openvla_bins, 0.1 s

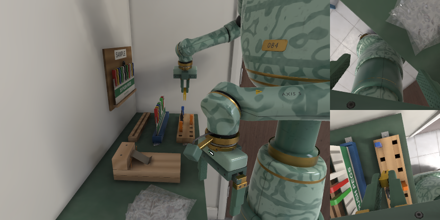R 102 -103 1008, 4 83 55, 99 3 -12, 13. L 121 187 461, 2 94 33, -39 -30 87, 110. Base. Camera 1245, -2 -94 -33

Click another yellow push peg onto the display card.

113 124 138 128 128 128 0 128 128 128 128 128 128 255 128 128 128
